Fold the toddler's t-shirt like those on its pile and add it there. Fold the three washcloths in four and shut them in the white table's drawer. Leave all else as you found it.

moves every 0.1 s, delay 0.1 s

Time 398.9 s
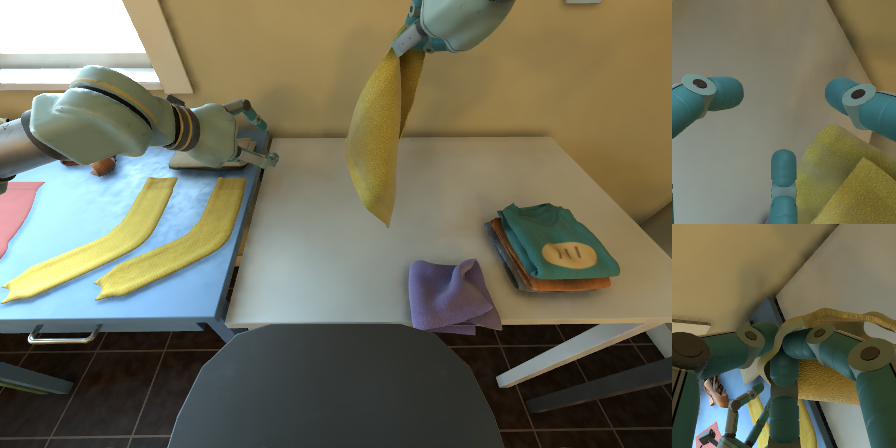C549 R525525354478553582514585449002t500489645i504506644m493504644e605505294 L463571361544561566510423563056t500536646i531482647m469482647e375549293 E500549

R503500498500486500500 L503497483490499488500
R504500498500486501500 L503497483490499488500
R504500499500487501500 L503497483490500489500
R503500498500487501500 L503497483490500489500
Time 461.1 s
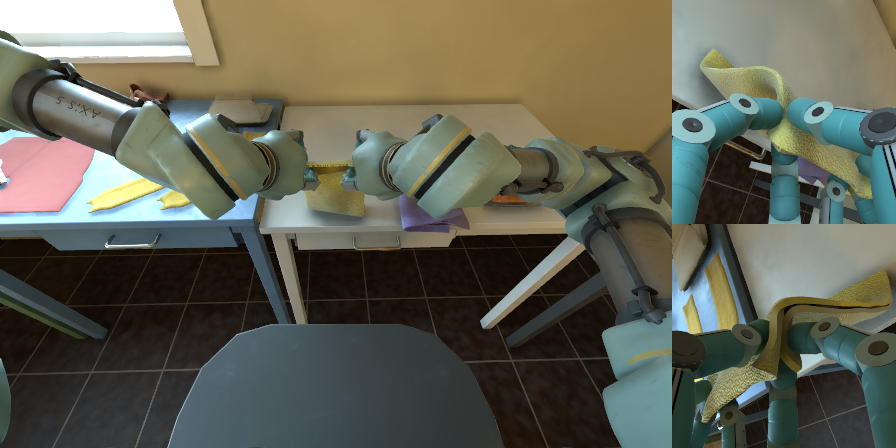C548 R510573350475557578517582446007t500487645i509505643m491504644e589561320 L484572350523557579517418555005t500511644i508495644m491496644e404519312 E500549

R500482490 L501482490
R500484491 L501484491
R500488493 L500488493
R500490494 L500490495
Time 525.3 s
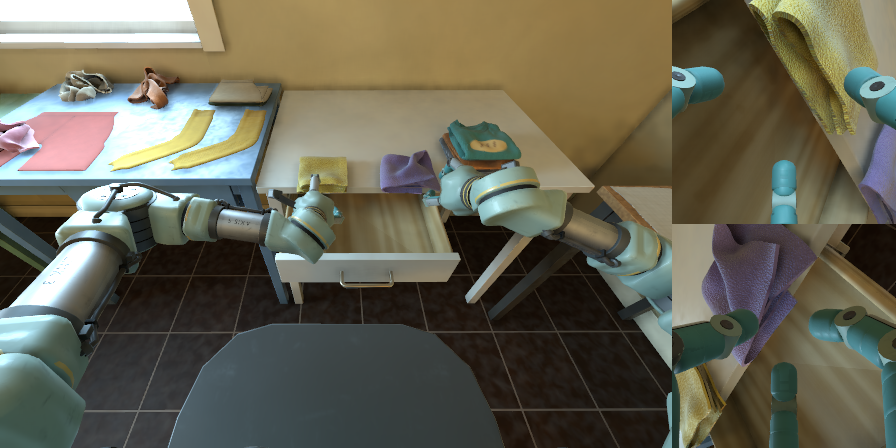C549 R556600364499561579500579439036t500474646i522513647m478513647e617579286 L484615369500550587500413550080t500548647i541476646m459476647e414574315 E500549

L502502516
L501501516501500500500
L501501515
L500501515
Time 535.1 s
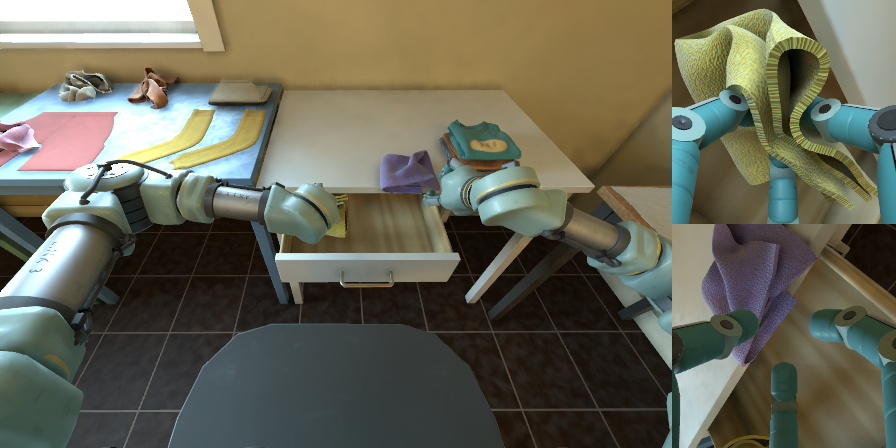C549 R556600364499561579500579439036t500474646i522513647m478513647e617579286 L485615362501569572501428569013t500515644i513492645m489493644e415565318 E500549

hold
hold
hold
Lm513509492
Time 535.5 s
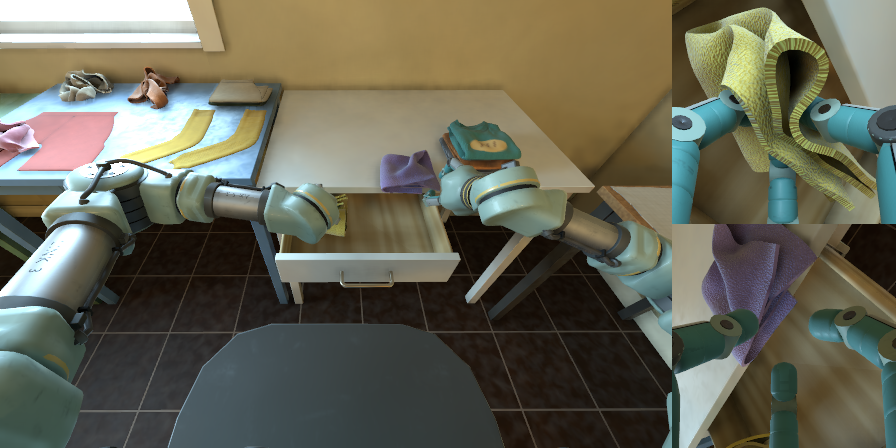C549 R556600364499561579500579439036t500474646i522513647m478513647e617579286 L485615362500569572501428569013t500515644i513492645m489492644e415565318 E500549

hold
hold
hold
hold
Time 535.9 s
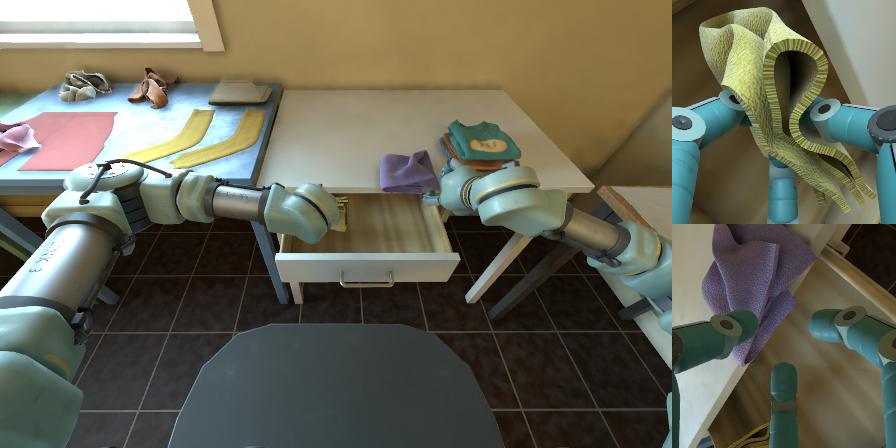C549 R556600364499561579500579439036t500474646i522513647m478513647e617579286 L485615362500569572501428569013t500515644i513492645m489492644e415565318 E500549

hold
hold
Lt500489495
hold
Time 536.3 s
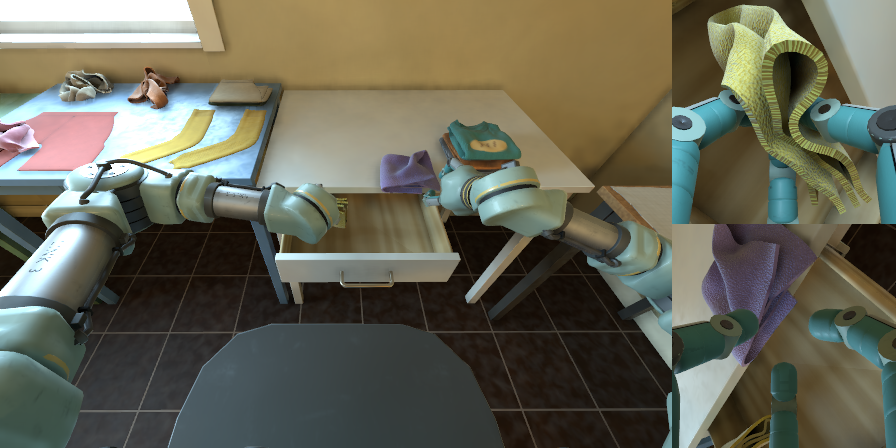C549 R556600364499561579500579439036t500474646i522513647m478513647e617579286 L485615362500569572501428569013t500515644i513492645m489492644e415565318 E500549

hold
hold
hold
hold
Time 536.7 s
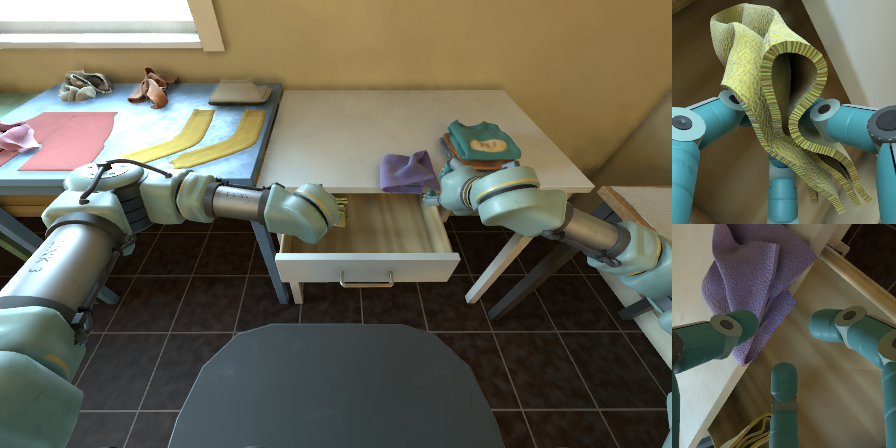C549 R556600364499561579500579439036t500474646i522513647m478513647e617579286 L485615362500569572501428569013t500515645i513492645m489492644e415565318 E500549

hold
hold
hold
hold
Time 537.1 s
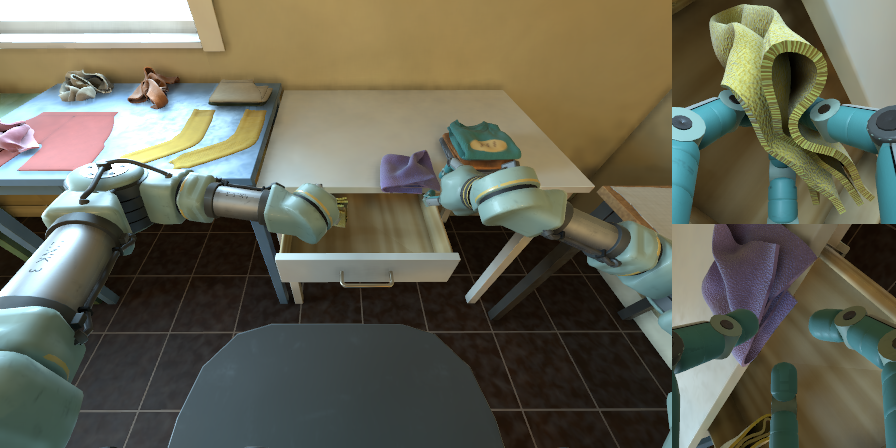C549 R556600364499561579500579439036t500474646i522513647m478513647e617579286 L485615362500569572501428569013t500515645i513492645m489492644e415565318 E500549

hold
hold
hold
hold
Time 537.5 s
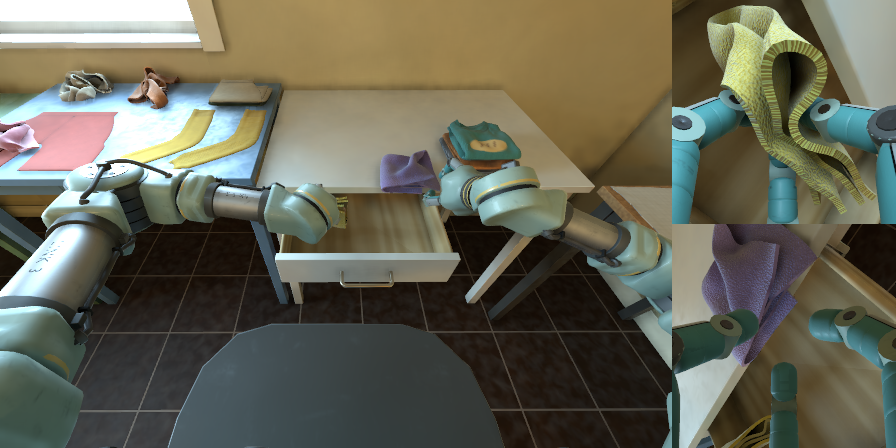C549 R556600364499561579500579439036t500474646i522513647m478513647e617579286 L485615362500569572501428569013t500515645i513492645m489492644e415565318 E500549

hold
hold
hold
hold
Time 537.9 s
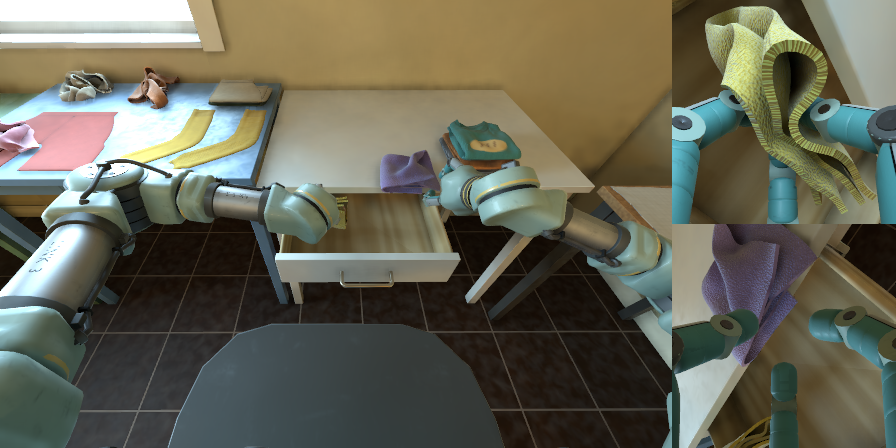C549 R556600364499561579500579439036t500474646i522513647m478513647e617579286 L485615362500569572501428569013t500515645i513492645m489492644e415565318 E500549

L499499501
L499500505
L499501510
L499502515
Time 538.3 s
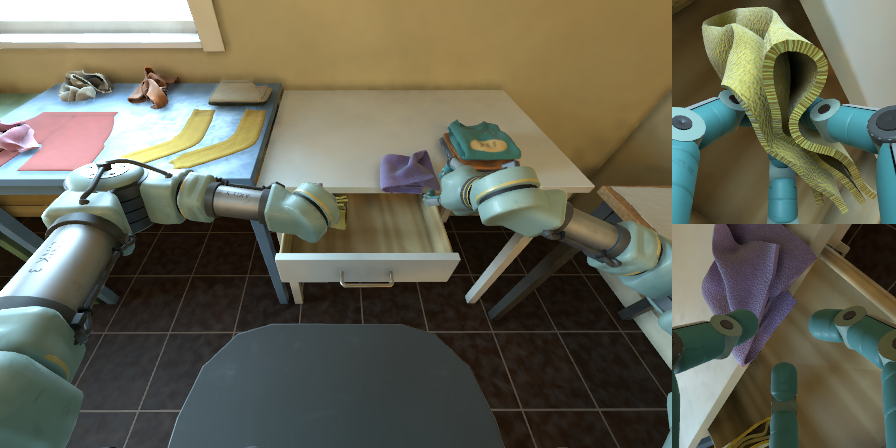C549 R556600364499561579500579439036t500474646i522513647m478513647e617579286 L485616363500569572501428569013t500515645i513492645m489492644e415565318 E500549

L499503519
L499504521
L499505520
L499505517
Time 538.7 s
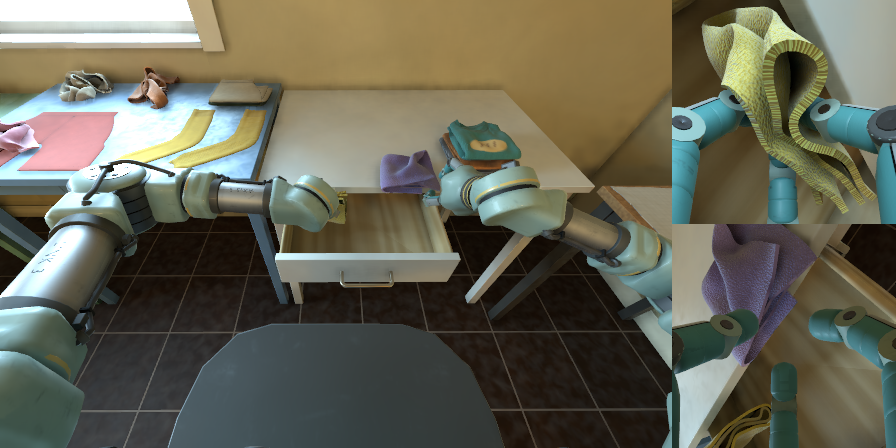C549 R556600364500561579500579439036t500474646i522513647m478513647e617579286 L485617370500570572501428570013t500515645i513492645m489492644e416565318 E500549

L499507513
L500509509499500499500
L500512507
L500514505498500500500
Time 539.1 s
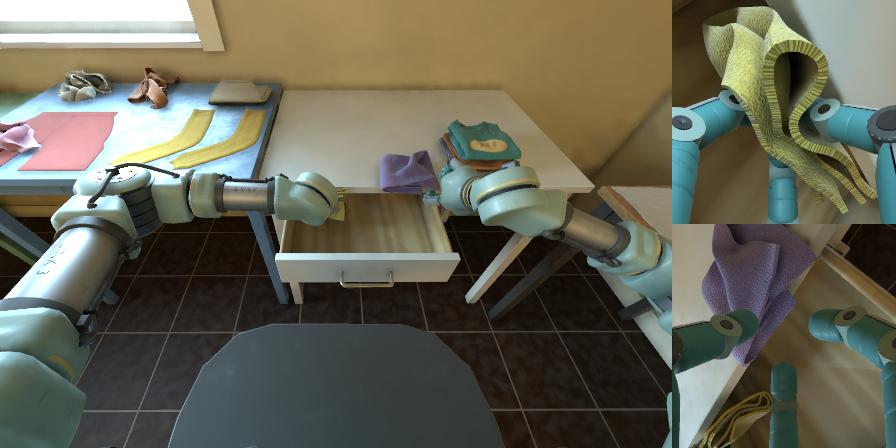C549 R556600364499561579500579439036t500474646i522513647m478513647e617579286 L485620375501570571500429570013t500515645i513492645m489492644e417567318 E500549

L500515503498501500500
L499516502498500500500
L499516500497500500500
L499515498496500500500
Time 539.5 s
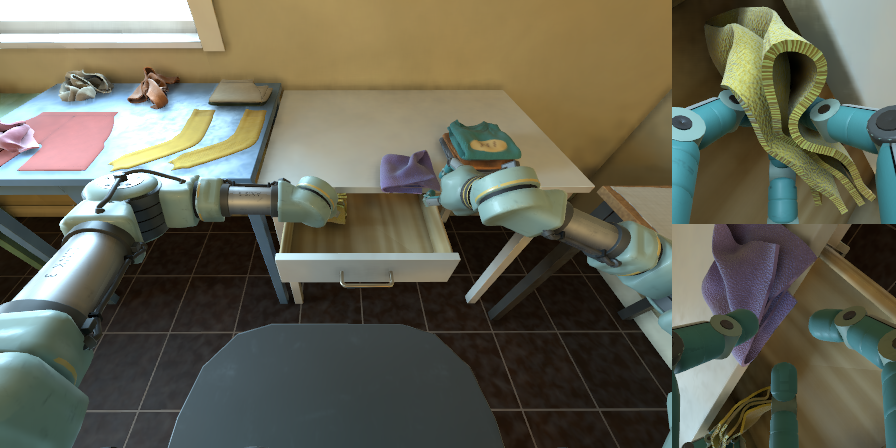C549 R556600364499561579500579439036t500474646i522513647m478513647e617579286 L485626376501572570501430572013t500515645i513492645m489492644e418570317 E500549

L499513495494500500500
L499513493494500500500t500489495
L499513491494500500500
L499514490494500500500
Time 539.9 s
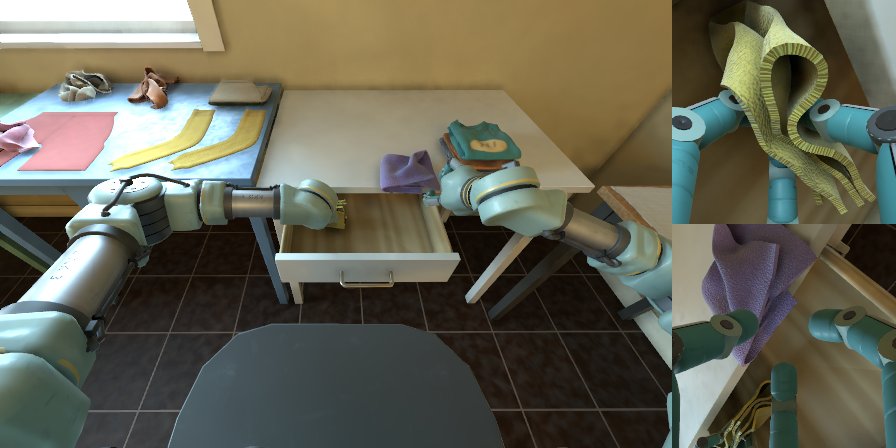C549 R556600364499561579500579439036t500474646i522513647m478513647e617579286 L485631375500576565501435576013t500515644i513492645m489492644e419571317 E500549

L499513490494500500500
L499512491494500500500
L499512491494500499500m514510491
L499511492494500499500
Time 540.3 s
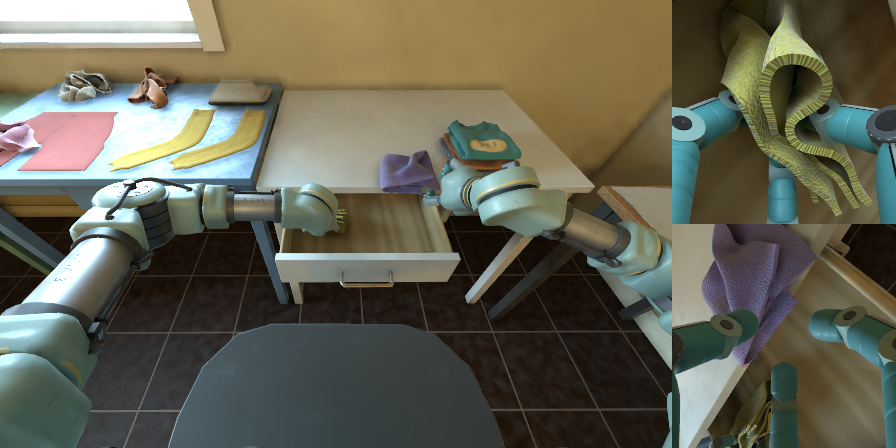C549 R556600364499561579500579439036t500474646i522513647m478513647e617579286 L485637372500580559501441580013t500514644i513492645m489492644e419573317 E500549

L499511492494500500500
L499510493494500500500
L500509493495500500500
L500508494495500500500
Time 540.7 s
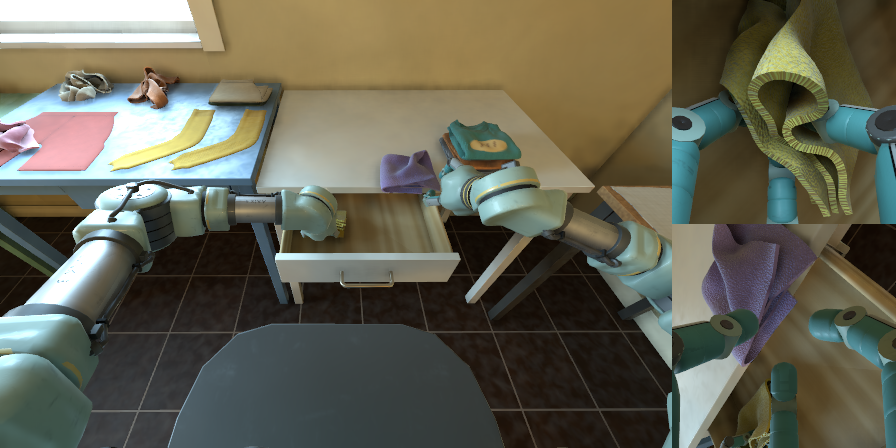C549 R556600364500561579500579439036t500474646i522513647m478513647e617579286 L485641369501584554501446584013t500514644i513491645m489492645e419574316 E500549

L500506495
L499504496497500500500
L499502497
hold
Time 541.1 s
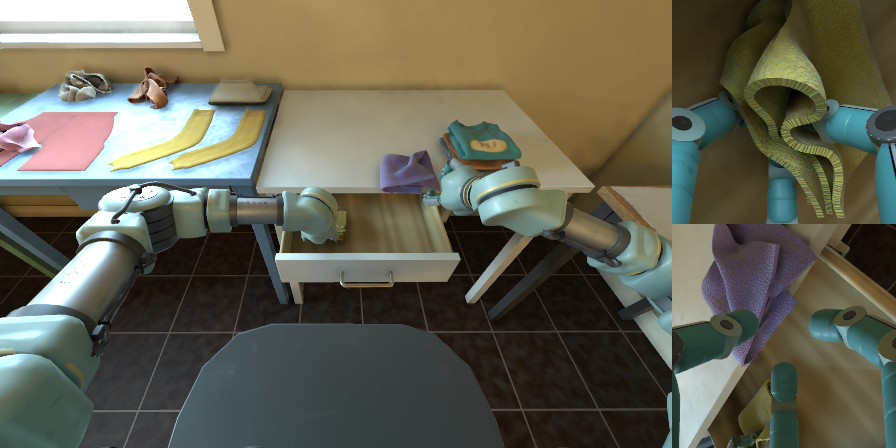C549 R556600364499561579500579439036t500474646i522513647m478513647e617579286 L485644368501587550501450587013t500514644i513491645m489492645e420575316 E500549

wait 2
L499499500501500500500
L499499502502500500500
L500500503503500500500
L500501505504500500500
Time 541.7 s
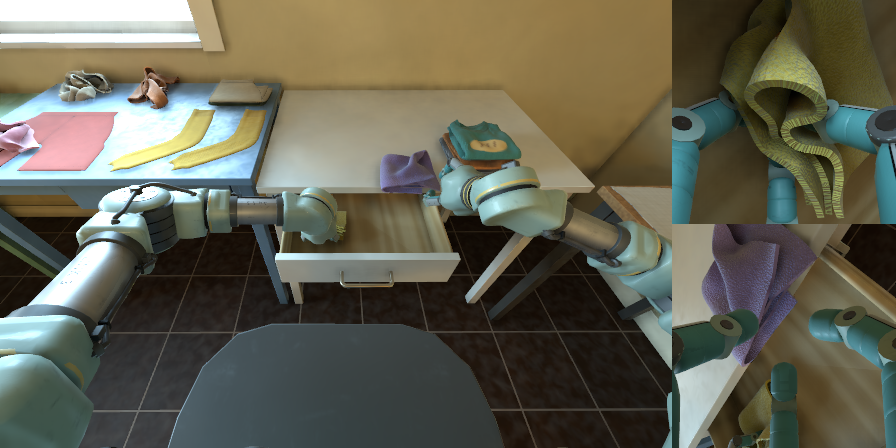C549 R556600364499561579500579439036t500474646i522513647m478513647e617579286 L485644368501586551501449586013t500514644i513491645m489492645e420575316 E500549

L500502506506500500500
L499502508507500500500
L499503508507500499500
L499503508507500499500
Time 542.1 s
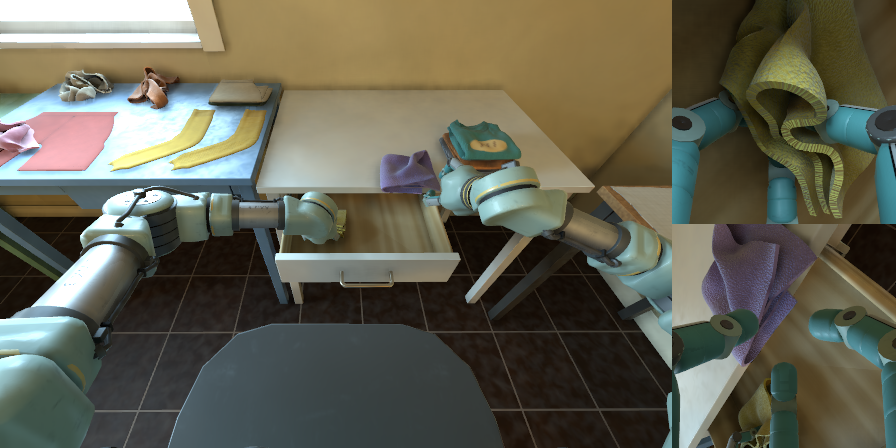C549 R556600364499561579500579439036t500474646i522513647m478513647e617579286 L485645370500583556501444583013t500514644i513491645m489492645e420577316 E500549

L499503507506500500500
L499502507506500500500i484510491
L499501505505500500500t500489495
L499501504
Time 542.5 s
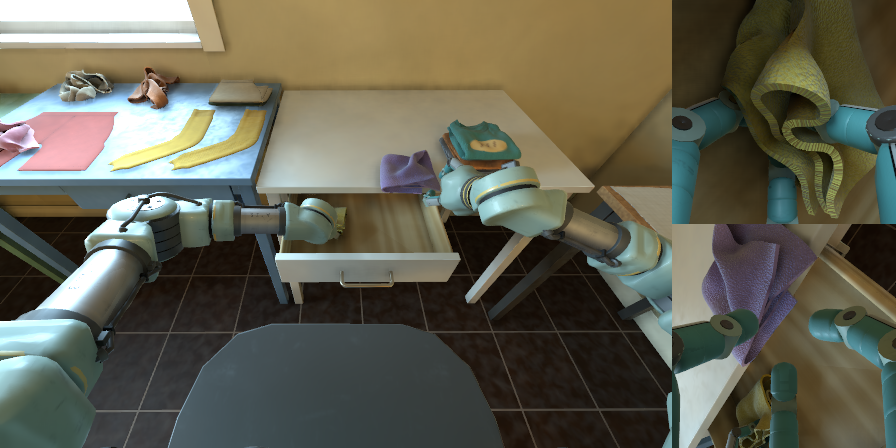C549 R556600364500561579500579439036t500474646i522513647m478513647e617579286 L485646374501579562501438579013t500514644i513492645m489492644e421580315 E500549

L499501502502500500500
hold
hold
hold
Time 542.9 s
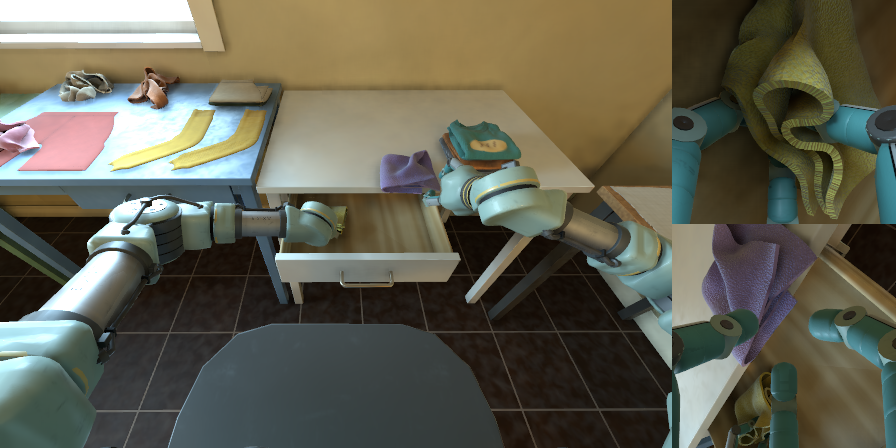C549 R556600364499561579500579439036t500474646i522513647m478513647e617579286 L485646375501577564501436577013t500514644i513492645m489492644e421581315 E500549

hold
Lt500493497i490507494m509506495
L499499499t500502500i499501498m499501499
Lt500508502i506497501m492497502
Lt500508502i507496502m491496502
Lt500507502i507497502m491496502
Lt500507501i506497501m491495502
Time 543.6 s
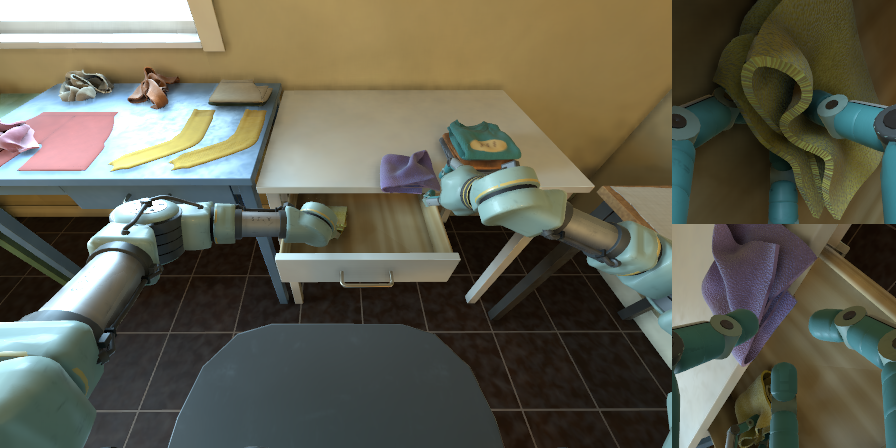C549 R556600364499561579500579439036t500474646i522513647m478513647e617579286 L485646375501577564501436577024t500521646i517490646m484490646e421581315 E500549

Lt500504500m491496501
L499497499i505498500m492496501
Lt500503500i507496500m490495500
L500497499t500503500i507496500m492495500
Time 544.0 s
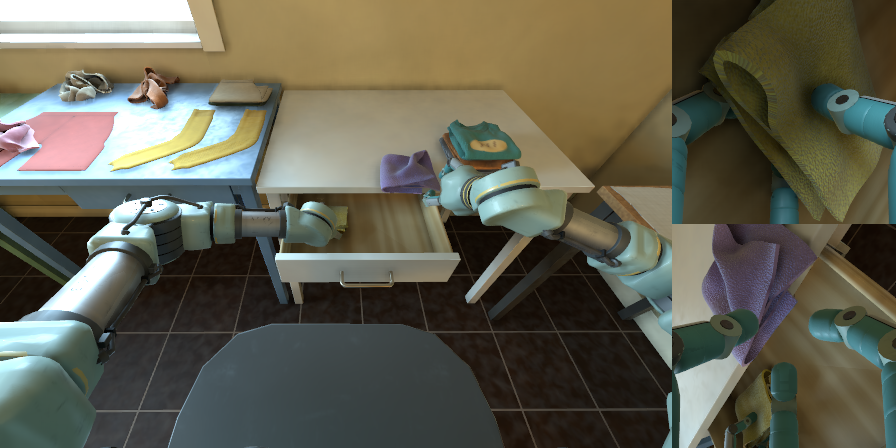C549 R556600364499561579500579439036t500474646i522513647m478513647e617579286 L485646375501577564501436577038t500527647i522487647m476487647e421581315 E500549

Lt500505500i506497500m491494500
L500498499i503499500m493495500
Li501500500
Lm497497500
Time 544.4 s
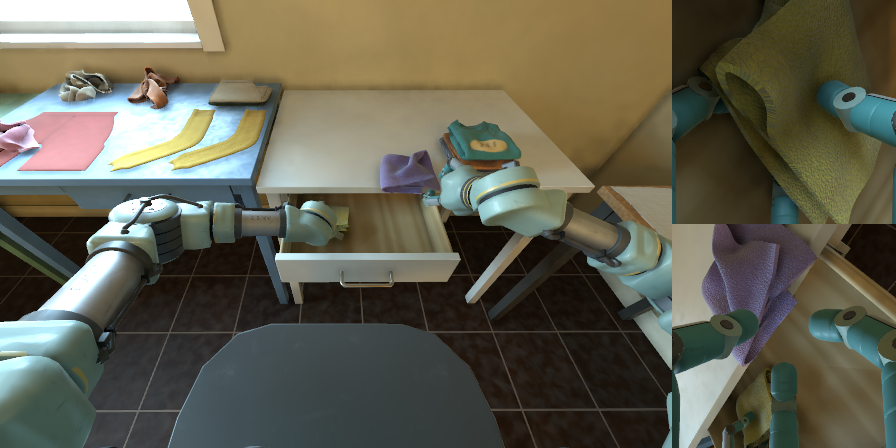C549 R556600364499561579500579439036t500474646i522513647m478513647e617579286 L485646375501577564501436577052t500532647i529483647m468482646e421580315 E500549

hold
Lm500498501
Lm500499501
Lm501499501
Lm502500501
Lm502500500
Lm503500500
hold
Lm503500500
hold
L499498499
L499498497499500500500
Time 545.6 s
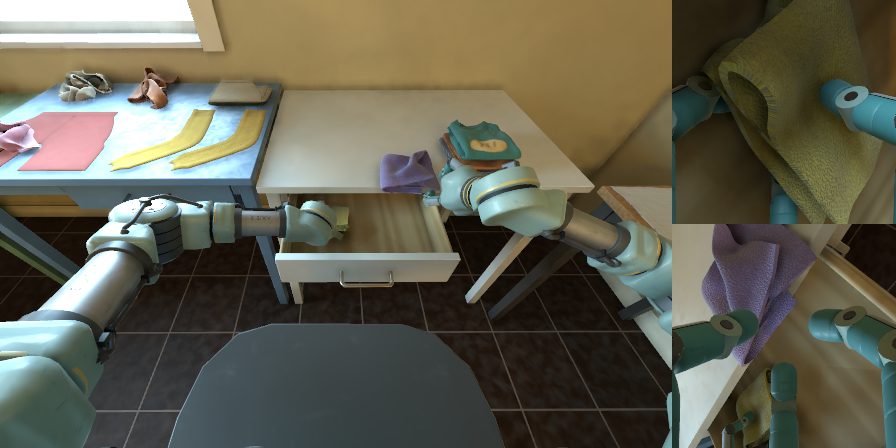C549 R556600364499561579500579439036t500474646i522513647m478513647e617579286 L485646375501577564501436577050t500533647i529484647m471483647e421580315 E500549

L499497495498500500500
L499497493496500500500
L500497490495500500500
L500497488494500500500
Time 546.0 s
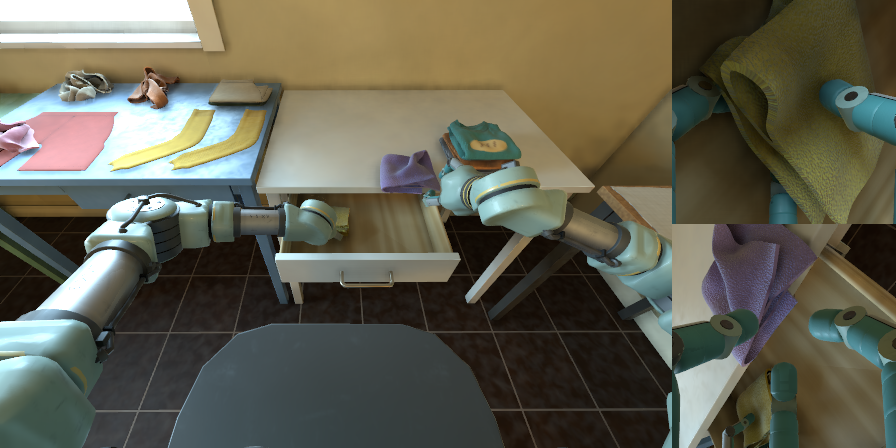C549 R556600364499561579500579439036t500474646i522513647m478513647e617579286 L485645373501579562501438579050t500533647i529484647m472483647e420580315 E500549

L500496486493500500500m499501500
L499495487493500500500
L499494487493500500500
L499491489494500500500
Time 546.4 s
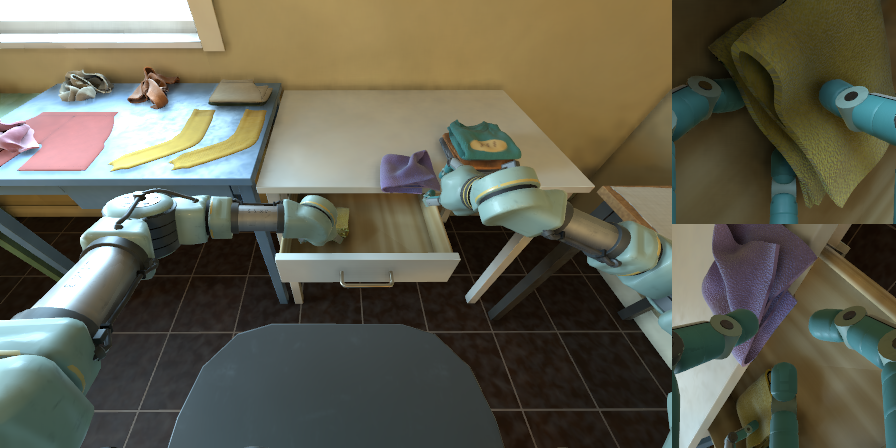C549 R556600364499561579500579439036t500474646i522513647m478513647e617579286 L485645369501583556501444583050t500533647i529484647m472484647e420578315 E500549

L499487490495500500500
L499481491495500500500
L499477492496500500500
L499474492497500500500
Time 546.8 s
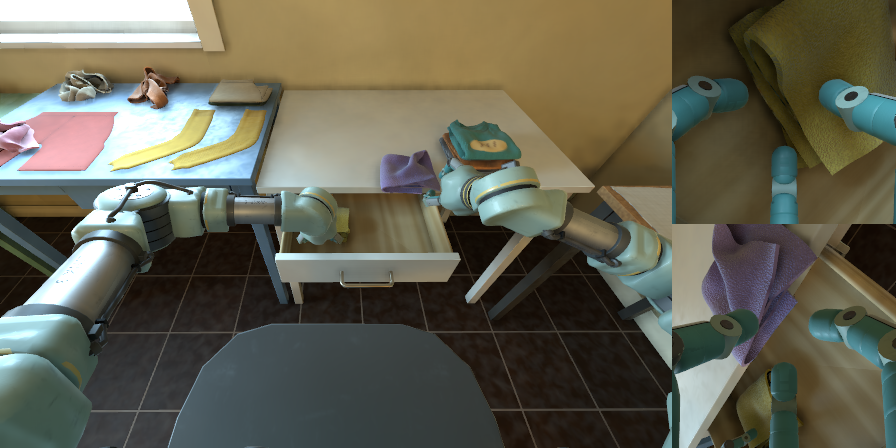C549 R556600364499561579500579439036t500474646i522513647m478513647e617579286 L485640365501587550501450587050t500533647i529484647m471484647e419574316 E500549

L499473492
L498471492500500500500
L497469493502500500500
L495466493504500500500
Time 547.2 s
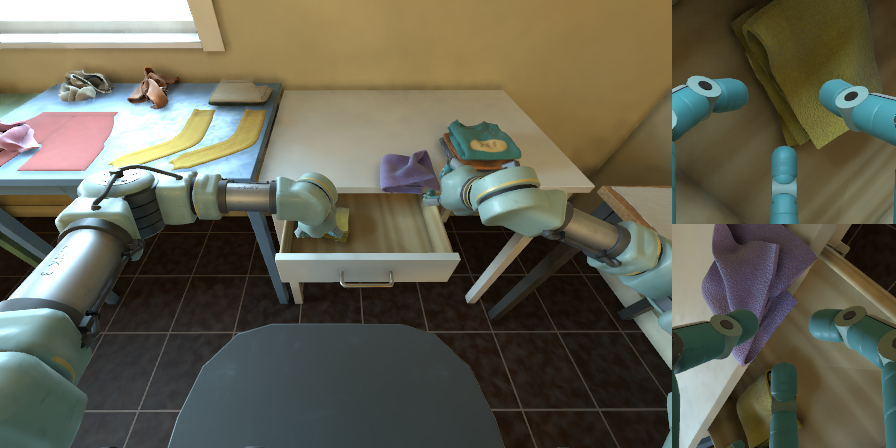C549 R556600364499561579500579439036t500474646i522513647m478513647e617579286 L484631363501587549501451587050t500533647i529484647m471484647e417568318 E500549

L494464493505500500500
L493462493505500500500
L493463493504500500500
L494465493504500500500
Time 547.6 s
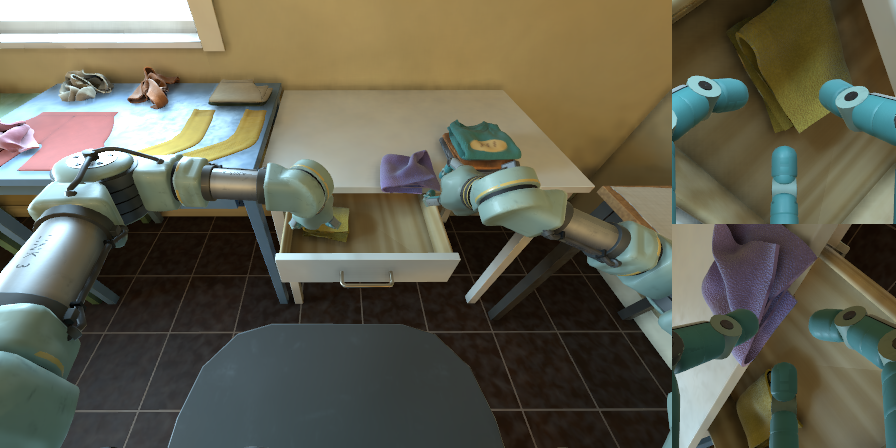C549 R556600364499561579500579439036t500474646i522513647m478513647e617579286 L483619361501584554501446584050t500533647i529484647m471484647e414560318 E500549

L494470494503500500500
L495477495503500500500
L497484496
L498490498
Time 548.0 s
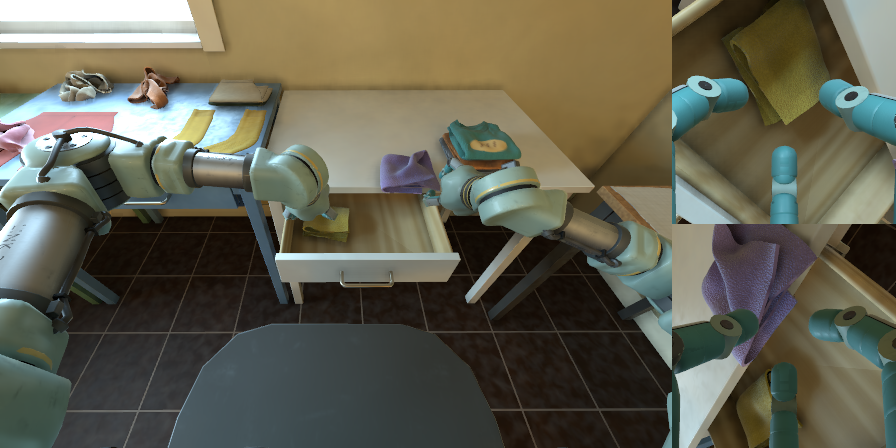C549 R556600364499561579500579439036t500474646i522513647m478513647e617579286 L481610360501582557501443582050t500533647i529484647m471484647e412553318 E500549

hold
hold
hold
R500500500500499500500t500504500i497498500m503498500 L497496498501500500500t500503500i502498500m497498500
R502503502501498500500t500507498i490494496m510494496 L495493496502502500500
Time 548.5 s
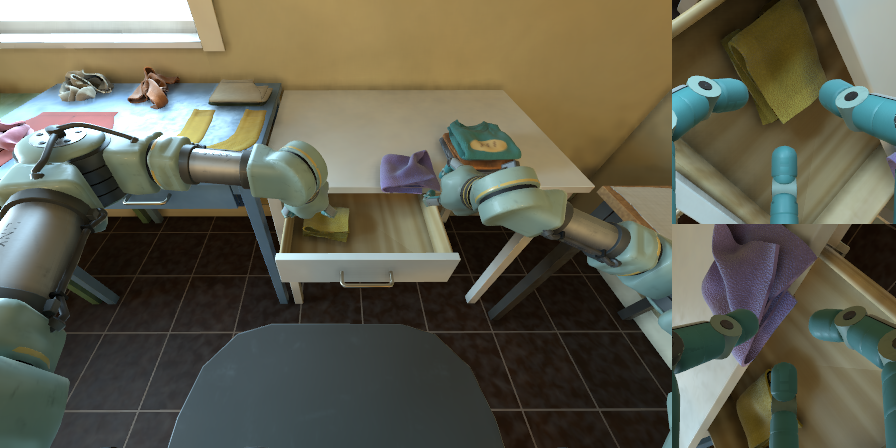C549 R556600364499561579500579439036t500474646i522513647m478513647e617579286 L481608359501582557501443582050t500533647i529484647m471484647e411552318 E500549

R505508504501497500500t500502500i497498500m503498500 L490488494503504499500
R507512505501496500500t500507498i491494496m509495496 L486484493504505499500
R509516507501494500500t500515493i482489490m518490490 L482479491505506499500i501500500
R511519508502493500500t500499501i503502501m497502501 L480476489505507499500
